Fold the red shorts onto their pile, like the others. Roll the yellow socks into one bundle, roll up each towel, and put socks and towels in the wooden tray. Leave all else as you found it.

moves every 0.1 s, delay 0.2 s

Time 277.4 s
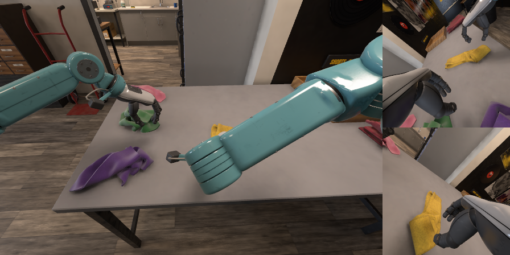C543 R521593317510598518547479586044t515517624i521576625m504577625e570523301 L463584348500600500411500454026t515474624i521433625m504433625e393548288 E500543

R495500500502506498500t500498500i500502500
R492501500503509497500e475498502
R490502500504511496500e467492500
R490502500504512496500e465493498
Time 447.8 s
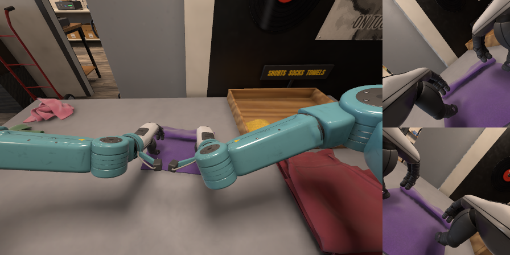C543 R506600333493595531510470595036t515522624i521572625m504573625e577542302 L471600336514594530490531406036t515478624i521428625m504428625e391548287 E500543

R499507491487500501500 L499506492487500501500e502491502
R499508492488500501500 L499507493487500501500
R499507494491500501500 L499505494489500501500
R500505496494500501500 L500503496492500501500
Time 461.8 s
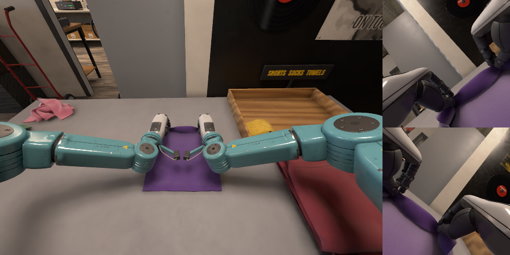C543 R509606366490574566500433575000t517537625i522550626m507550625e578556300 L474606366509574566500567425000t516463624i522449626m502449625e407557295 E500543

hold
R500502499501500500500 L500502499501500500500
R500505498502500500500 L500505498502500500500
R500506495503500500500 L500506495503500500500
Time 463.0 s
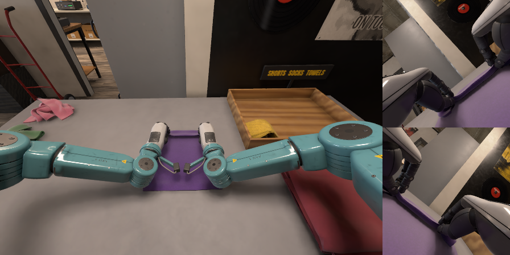C543 R509609359490570571500429570000t517537625i522550626m507550625e579560299 L474609358509571570500570429000t516463624i522449626m503449625e406561294 E500543

R500500493 L500500493
hold
hold
hold
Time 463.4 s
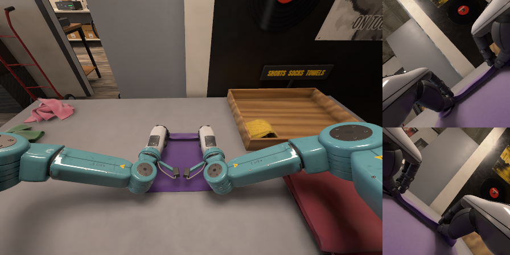C543 R509609355490570571500429571000t517537625i522550626m507550625e580561299 L474609355509571570500570429000t516463624i522449626m503449625e405561293 E500543

R500499499t502531486i496479490m498491495 L500499499t503470486i497521490m502508496
R500497498t500516494i498496498m498500498 L500497498t501485494i498507496m501499499
Rt499498499i499509500m498512500 Lt500503499i499492499m501489500
Rt499491500i499514500m500515501 Lt499509500i500487499m501487500
Rt500489500i500517500m500515500 Lt500512501i500487499m501487501
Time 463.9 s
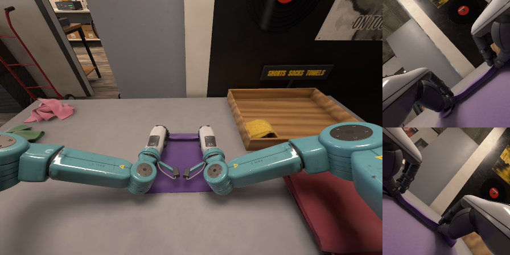C543 R509608354490570571500429571000t516537625i522552626m504551625e580560299 L474608354509571570500570429000t515462624i521447626m503447625e404561293 E500543

Ri500510499m500507500 Lt500509501m501493501
Rt500497500i500502499m500502500 Lt500503500i500497500m500498500
hold
R500500499i500498500 L500500499i500501501m500501500
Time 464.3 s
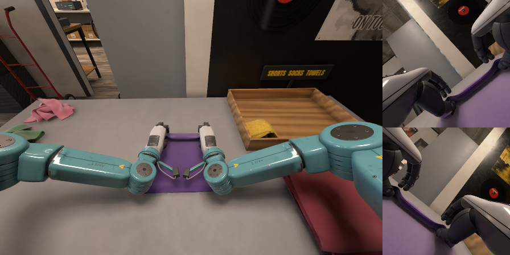C543 R509608354490570571500429571024t515528624i521568625m504566625e580560299 L474608354509571570500570429024t515472624i521433625m504434625e404561293 E500543

R500499493t500501500 L500499493
R500498487 L500498487i500501500
R500497484499500500500e501499500 L500497484e498499499
R500496484e501497501 L500496484499500500500
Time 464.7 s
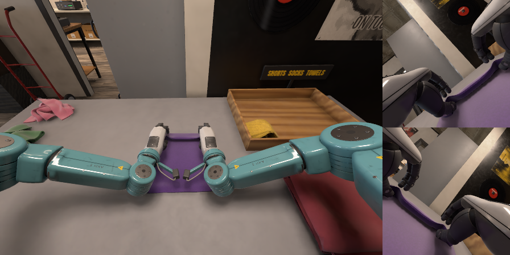C543 R509608352490570571500429571023t515528624i521566625m504566625e580560299 L474608352509571570500570429023t515472624i521434626m504435625e404561293 E500543

R500494486497500500500 L500494486497500500500
R500493487495500500500 L500493488495500500500
R500495492 L500495492
hold
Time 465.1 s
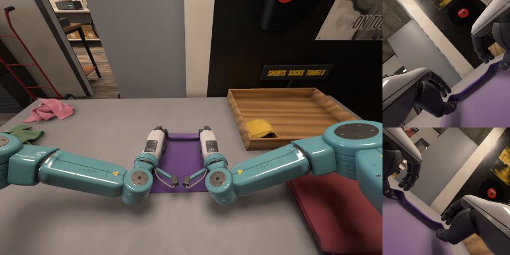C543 R509605345490573567500432574022t515528624i521565625m504566625e582559299 L474605345509574567500567426022t515472624i521435625m504435625e402560292 E500543

hold
hold
R500496501496500500500t500497500i500503500m500503500 L500496501496500500500t500503500i500497500m500497500
R500491502491500500500t500491500i500509500m500508500 L500491502492500500500t500509500i500491500m500491500
R500486503487500500500m500508500 L500487503487500500500
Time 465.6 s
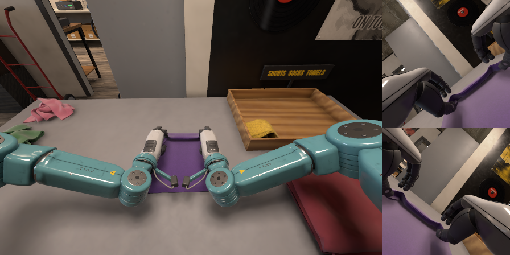C543 R509605344490574567500433574022t515528624i521565625m504566625e582559299 L474605344509574566500567425022t515472624i521435625m504435625e402559292 E500543

R500485504483500500500e507477501 L500485504483500500500e496474502
R500487505482500500500e505476501 L500487505481500500500e497472502
R500491506482500500500e504480501 L500491506481500500500e499476502
R500494509481500500500e502483501 L499494509481500500500
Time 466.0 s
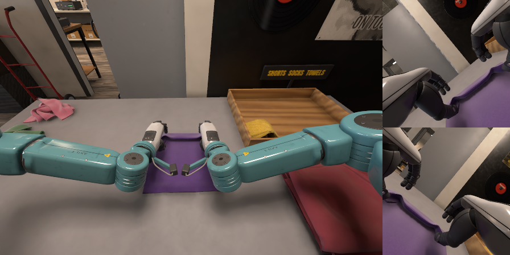C543 R509600345490585552500448585039t515520624i521574625m504574625e585552299 L474601345509585552500552415039t515480624i521426625m504426625e400552292 E500543

R500496512481500500500 L500496512482500500500
R500497514481500500500 L500496514482500500500
R500497514481500500500 L500497514481500500500
R500498514482500500500 L500498514481500500500
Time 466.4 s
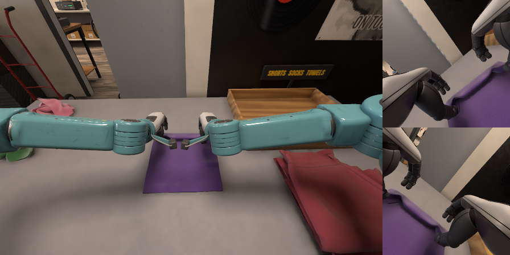C543 R510598349491597523500477597040t515520624i521574625m504574625e585543300 L474598348509597523500523403040t515481624i521426625m504426625e401541294 E500543

R500499513482500500500 L500500513481500500500
R500501512482500500500e486494504 L500502512481500500500
R500504512482500500500 L500503511482500500500
R500505511482500500500 L500505511482500500500
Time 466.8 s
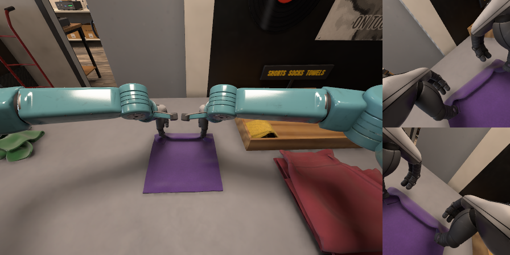C543 R509597353491599496500504600040t515520624i521574625m504574625e580540301 L474598353509599495500494400040t515481624i521426625m504426625e407538297 E500543

R500507510482500500500 L500507510482500500500
R500507508485500500500 L501506508486500500500
R500505505490500500500 L500505505490500500500e516501505
R500502502495500500500 L500502502495500500500
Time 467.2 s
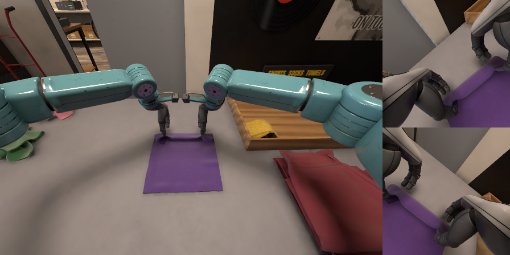C543 R509600357491595469500531595040t515520624i521574625m504574625e571542303 L474600357509594468500468405040t515481624i521426625m504426625e416540300 E500543

hold
hold
hold
R500502502t500502500m500499500 L500502502500500500500t500498500i500501500m500501500
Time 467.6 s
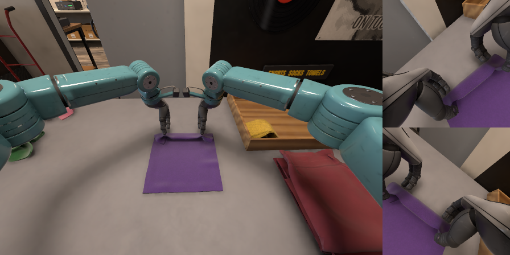C543 R509600358491592462500538593040t515520624i521574625m504574625e568543304 L474600358509592462500462408040t515481624i521426625m504426625e419540301 E500543

R500505504t500506500i500497500m500498500 L500505503499500500500t500493499i500504499m500502499
R500508505499500500500t500502500i500499500m500499500 L500508504t500498500i500501500m500501500
R501509505498500500500t500505499i500497499m500498499 L499509505499500500500t500494500i500503500m500502500
R500510504498500500500t500498500i500499500m500499500 L500511505498500500500t500500501i500499500m500500501
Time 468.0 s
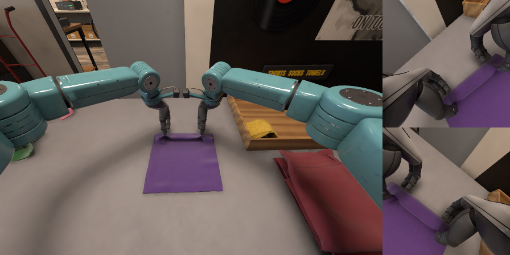C543 R509602359491592462500538593035t515523624i521573625m504573625e568544304 L474602358509592461500461408035t515477624i521428625m504427625e419540301 E500543

R500511503498500500500 L501511503498500500500t500502500
R500512502i500501501 L500511501498500500500i500499500
R500511500499500500500 L500511500
R500509499499500500500 L500509499499500500500t500501500
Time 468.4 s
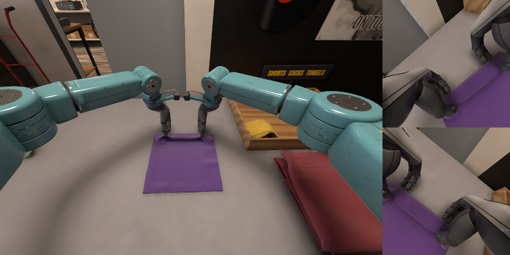C543 R509606360491591459500541591035t515522624i521572625m504572625e564546304 L474606360509591459500459409035t515477624i521428625m504427626e422543302 E500543

R500506499 L500506499
R500503499 L500504499
hold
Rm500501500
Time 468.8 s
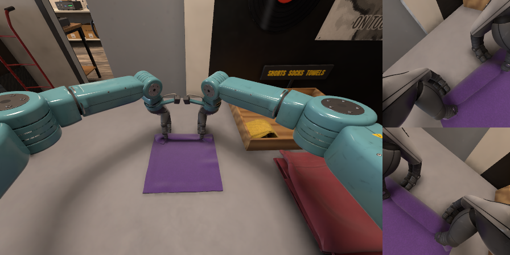C543 R509610360491590458500542591036t515522624i521573626m504572625e563548304 L474610360509590458500457409036t515479624i521428625m504427626e423545302 E500543

hold
Rt500503500i500497500m500497500 Lt500498500i500501500m500504499
Rt500508500i500491500m500492500 Lt500492500i500507500m500509499
R500501499499500500500t500512500i500487500m500488500 L500500499t500489500i500511500m500513499
Rt500511500i500487500m500488500 L500501499t500489500i500511500m500512500
R499501499t500506500i500493500m500495500 L500501499t500491500i500510500m500504500
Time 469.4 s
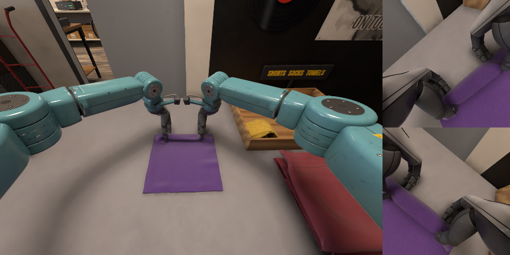C543 R509610360491590458500542591026t515526624i521567626m504567625e564549304 L474610360509590458500458409027t515474624i521432625m504433625e423546302 E500543

R500501499t500504500i500496499m500496500 L500501499t500497500i500505500m500504500
R500502498t500503499i500495499 L500501499t500495500i500504500
Rt501514495i499489496m500494498 L500501499t501488496i500507497m500505498
R500501499t502521491i499484494m501492496 L500501498t502477492i499514495m500508497
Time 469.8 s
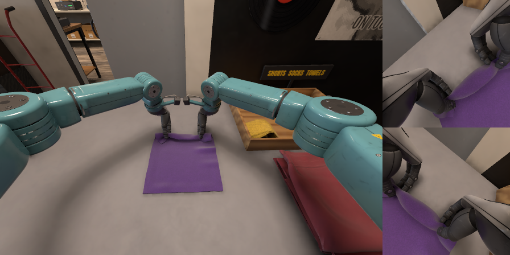C543 R509610359491590458500542591010t515534625i521558626m504559625e564549304 L474610359509590458500458409013t515468625i521441626m504440625e423546302 E500543

R500501499t502516494i499489495m501494497 L500501498500500499500t502476490i499515494m500509496
R500501498t501512496i499491497m500497499 L500501499t502480493i499512496m500508497
Rt501509497i499493497m500498499 L500501499t501482494i500510497m501506498
R500502499t501508498i499493498 L500501499t501484495i500509497
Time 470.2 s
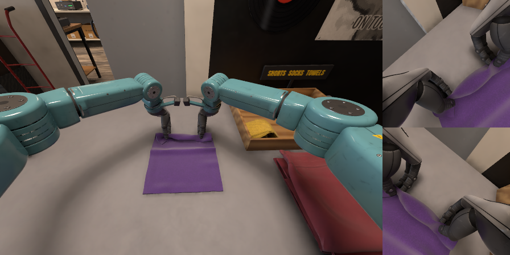C543 R509611359491590458500542591001t515538623i521554625m505554624e564549304 L474611358510590458500458409006t516465624i521444625m504443625e422546302 E500543

Rt501506499i499494499m500499500 Lt501486495i499508497
Rt501504499i500496499 Lt500488496i499506498m500505498
Rt501503499 L500501500t500490497i499505498m500504499
Rt501503499i500497499m500499500 Lt500491498i500504499
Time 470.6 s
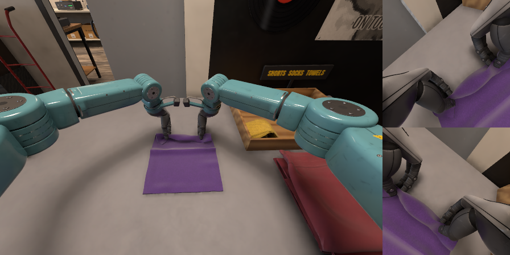C543 R509611358491590458500542591002t515538624i521554625m504555624e565549304 L474611358510590458500458409007t516466625i521444625m505443625e421546302 E500543

Rt500502499
R500500500500500501500t500501500i500498499 Lt500492498i500504499
Lt500493498i500504499
Ri500499500 Lt500494498i500503499m500503499
Rt500501500
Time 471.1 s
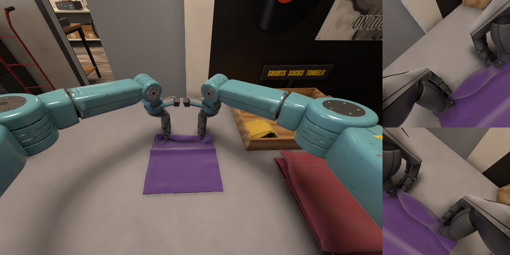C543 R509611358490590458500542591003t515536624i521553625m504554625e565549304 L474611358510590458500458409009t516466625i521443626m504443626e422546302 E500543

Lt499495499i500502499
R500497500503500500500e504494501 L500497501503500500500
R500494501507500500500 L500493501507500500500
R500490502511500500500 L499490501511500500500
R500489502514500500500 L500489502514500500500
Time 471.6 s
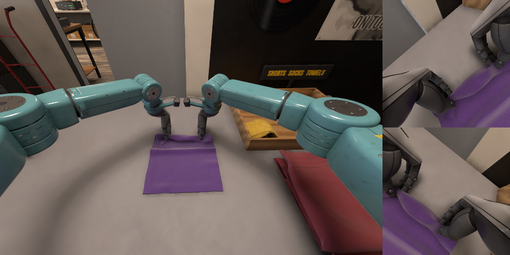C543 R509611358490591459500541591003t515535624i521553626m504554625e566548304 L474611358510591459500459409010t516468625i521443626m504443626e421546302 E500543

R500490503516500500500 L500490503516499500500m500502499e484489495
R500493503516500500500 L500493503516499500500
R500495504515500500500 L500495504516500500500t499496499
R500496505515500500500 L500497505515501500500
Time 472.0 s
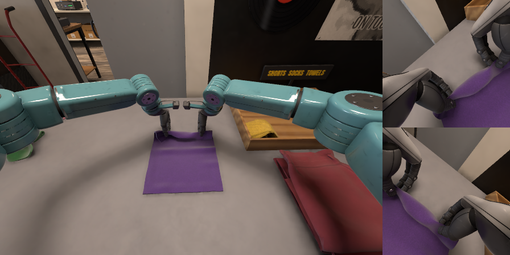C543 R509606360490598481500519598003t515536624i521553626m504554625e574545303 L474606360510598481501481402010t516467625i521443625m504443626e413541299 E500543

R500497505516500500500 L500497505515500500500
R500498505516500500500 L500498504516500500500i500502500
R500499504516500500500e506502498 L499499504516500500500
R500500504516500500500e505503498 L500500504516500500500
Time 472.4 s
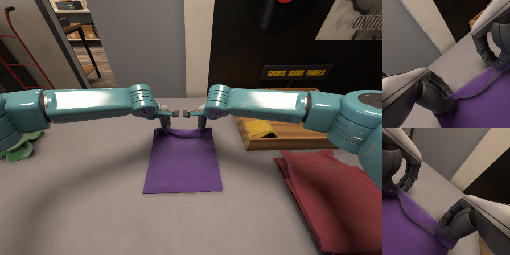C543 R509605363490599504500496600003t515536624i521553626m504554625e578545302 L474605363510599504500504400009t516467625i521443625m504443626e408542298 E500543

R500500503516500500500 L500500504516500500500
R501502502515500500500 L500502503516500500500
R500503502515500500500 L500502503516500500500
R500503503516500500500 L500503502516500500500t500496499e498514498
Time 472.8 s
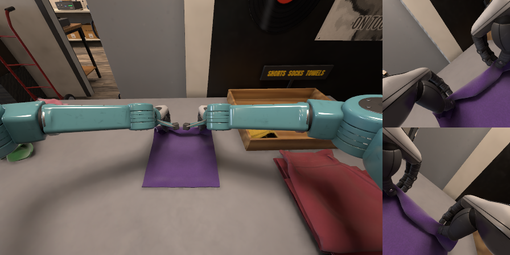C543 R509605366490596525500475597003t515536624i521553626m504554625e580547301 L474605366510596525500525403009t515467625i522443626m504443626e406546297 E500543

R500504502516500500500 L499504502516500500500
R500505501516500500500e498515498 L500505501516500500500
R500505500516500500500e497515498 L500506500516500500500
R500506498516500500500e496517498 L500506498516500500500
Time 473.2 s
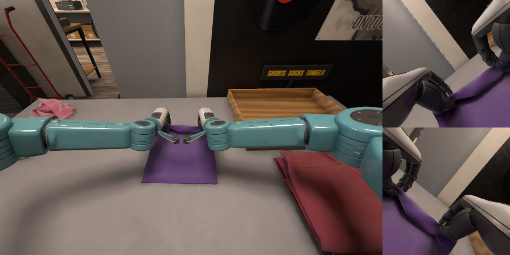C543 R509605367490587549500451587003t515536624i521553626m504554625e581555300 L474605367510586549500550413009t515467625i522443626m504443626e405554295 E500543

R500507494514500500500e497517497 L500506495514500500500
R500506491512500500500e498515497 L500506491512500500500
R500504487507500500500e500510497 L500505487507500500500
R500503485e502505498 L500503485
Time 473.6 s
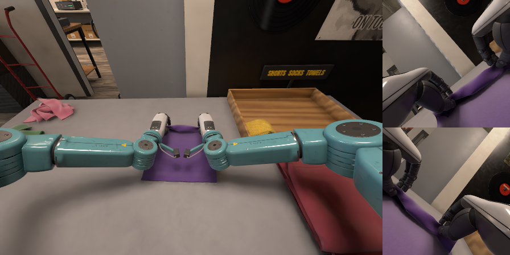C543 R509607366490574567500433574003t515536624i521553626m504554625e580561299 L474607366510574567500567426009t515467625i522443626m504443626e406562293 E500543

R500501488 L500500487
R500501491 L500501491
L500500496
hold
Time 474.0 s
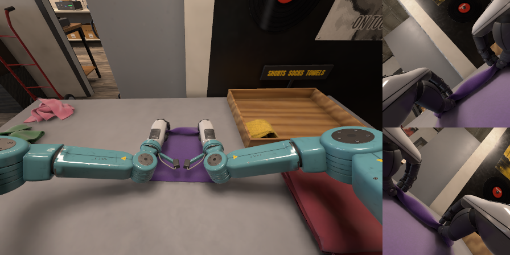C543 R509608361490571570500430571003t515536624i521553626m504554625e580563298 L474608361510571570500570429009t515467625i522443626m504443626e404563292 E500543

hold
hold
R500499498t501500500i500500499m500501501 L500499499t500497499i499501499m500501499
R500497498t500497500i500505500m500505501 L500498498t500501499i499497499m500497499
Rt500494500i500510500m500510500 L500498499t500504500i500493500m500493500
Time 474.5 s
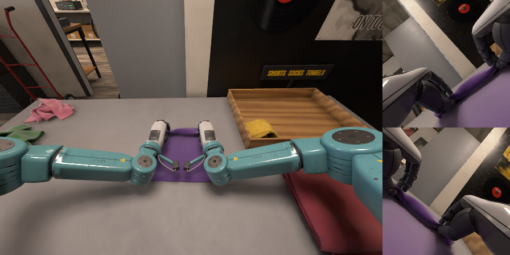C543 R509608360490571570500430571003t515536624i521553626m504554625e581563298 L474608360510571570500570429009t515467625i522443626m504443626e404563292 E500543

R500499500t500493500i500511500m500510500 Lt500505500i500493500m500493500
Lt500504500i500495500m500495500
hold
hold
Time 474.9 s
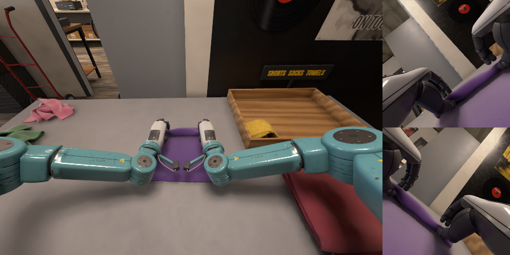C543 R509607360490571570500430571019t515530624i521563625m504564625e581563298 L474607360510571570500570429020t515471625i521436626m504436625e404563292 E500543

hold
hold
R500500496 L500500496
R500500492 L500499492
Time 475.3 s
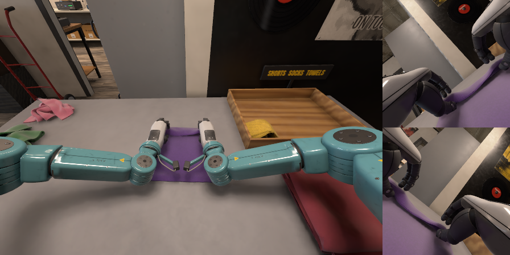C543 R509607360490571570500430571022t515528624i521565625m504565626e581563298 L474607360510571570500570429022t515472625i521435625m504435625e404563292 E500543

R500499489 L500499489
R500498486 L500498486e498499499
R501498485499500500500 L500498485e497497499
R501497485498500500500 L499496486498500500500
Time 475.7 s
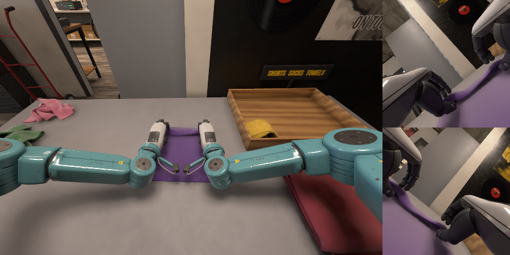C543 R509607356490571570500430571022t515528624i521565625m504565626e582563297 L474607356510571570500570429022t515472625i521435625m504435625e403563291 E500543

R500494488495500500500 L500494488495500500500
R499491492493500500500e503489503 L500490491493500500500
R500487496491500500500e503484503 L500487496491500500500
R500485499491500500500e504483502 L500485500490500500500
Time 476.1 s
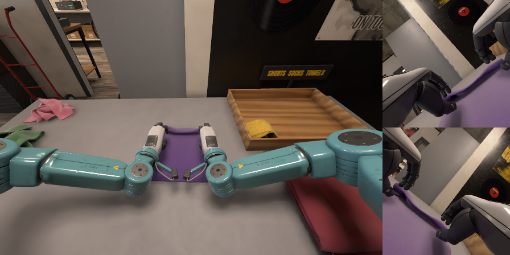C543 R510606351490573567500433574022t515528624i521565625m504565626e584563297 L474606351510573567500568426022t515472625i521435625m504435625e401562291 E500543

R500486501492500500500e504486502 L501486501492500500500
R500490501494500500500 L500491500494500501500
R500495501497500500500 L500496500
R500498500
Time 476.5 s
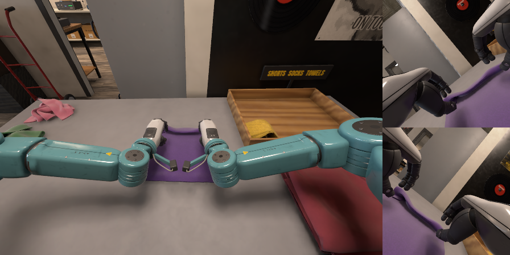C543 R509600349490581557500442582022t515528624i521565625m504565626e585556298 L474600349510581558500558418022t515472625i521434625m504435625e399556291 E500543

hold
hold
hold
Lt515494500i501487501m500495502
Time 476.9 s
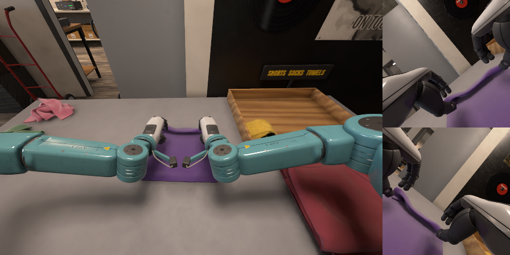C543 R509599349490583555500444583022t515528624i521565625m504565626e586555298 L474599349509583555500556417022t515472625i521434625m504435625e399554291 E500543

Lt539476492i502464498m499471505
Lt549458477i504443487m500439496
Lt535445461i505439473m500428481
Lt503444456i503464479m501443472
Lt491464470i501484487
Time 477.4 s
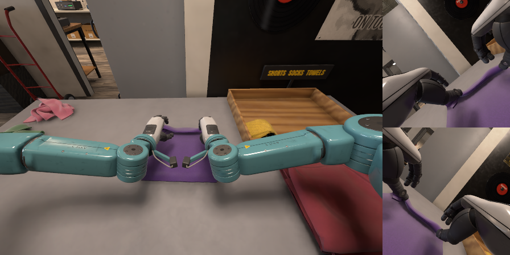C543 R509599349490583555500444583022t515528624i521565625m504565626e586555298 L474599349509583555500556417035t553452618i523399624m503404630e399555291 E500543

Lt489483487i501493492
Lt492495499i501494494
Ri500501500 Lt495498500m500499499
Rt515505500i500511502m500505501 Li500498498
